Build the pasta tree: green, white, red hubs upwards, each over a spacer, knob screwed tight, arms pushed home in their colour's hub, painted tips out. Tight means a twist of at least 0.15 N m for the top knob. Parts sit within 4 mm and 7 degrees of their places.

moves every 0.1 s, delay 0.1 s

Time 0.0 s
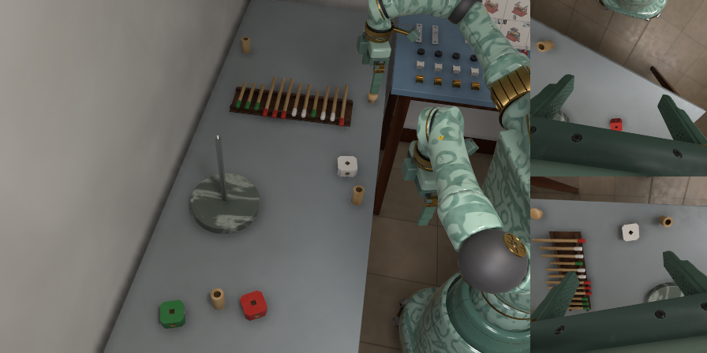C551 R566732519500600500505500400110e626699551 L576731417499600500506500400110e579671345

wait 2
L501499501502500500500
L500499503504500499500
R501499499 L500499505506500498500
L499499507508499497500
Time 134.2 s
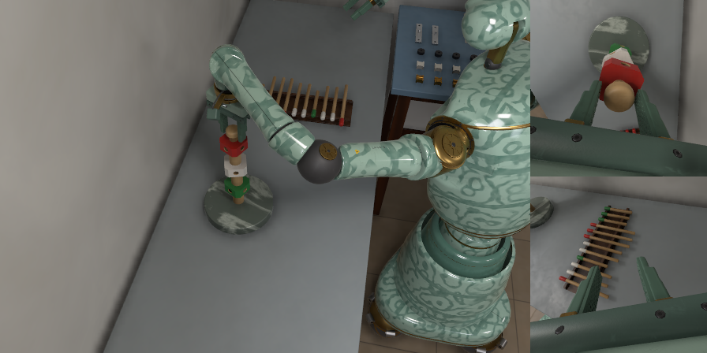C551 R563749620425561474467500594047e674725620 L476739473500600500413500549044e525710427

L500500500500446500500e500498501
L501500499500446500500
L501498499500445500500e500500500
L501499499500446500500
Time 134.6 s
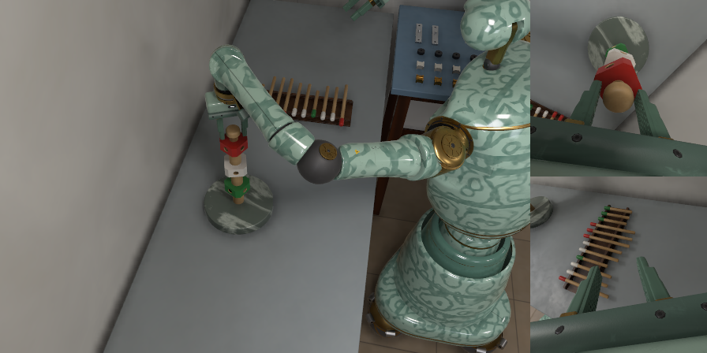C551 R563749620425561474467500594047e674726621 L476739473500600500405500469044e525710427

L501500500500446500500e500500500
L500500500500447500500
L500499500500457500500
L501500500500470500485
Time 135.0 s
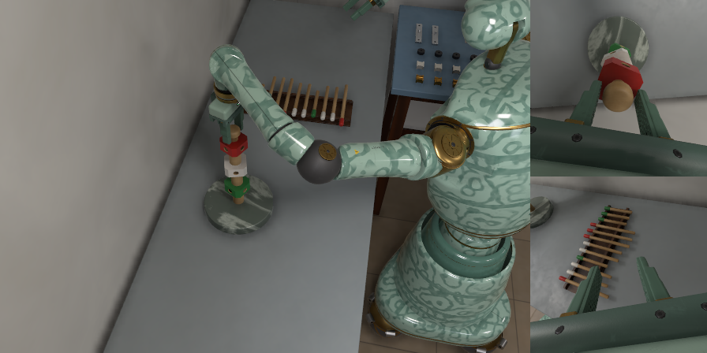C551 R563749620425561474467500594047e674726620 L476739473500600500457500410044e525710427

L501499499500484500500
hold
L500499499
L500499499500502500500
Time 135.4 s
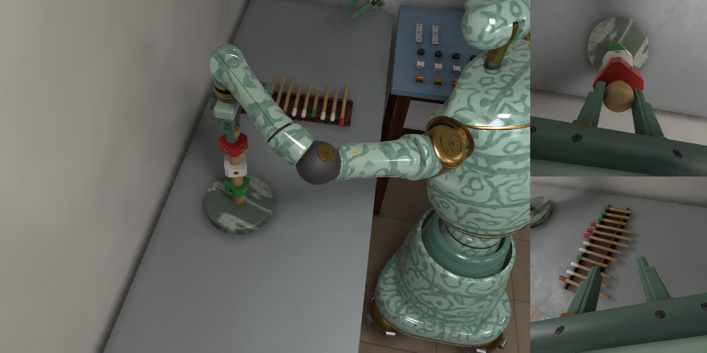C551 R563749620425561474467500594047e674726620 L476739474500600500477500403035e524711427

L500499499501512500500
L500499499501524500500
L500499499500538500500
L500499499500549500500
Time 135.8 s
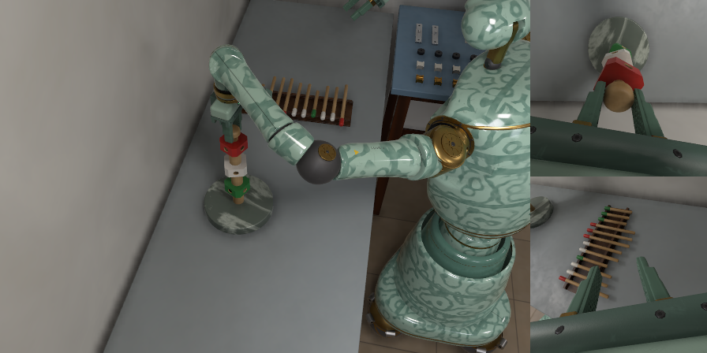C551 R563749620425561474467500594047e674726620 L476739474500600500452500412035e525710427

L500499499500553500500
L500499499500554500500
L501499499500554500500
L501499499500554500500
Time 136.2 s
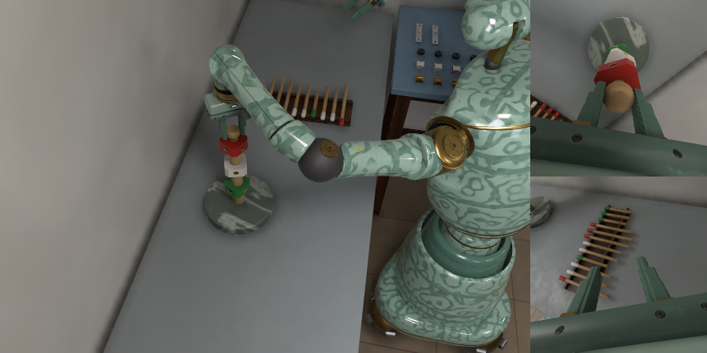C551 R563749620425561474467500594047e674726620 L476739474500600500403500474035e525708427

L501499499500554500500
L500499499500553500500
L500499499500554500500
L501499499500554500500
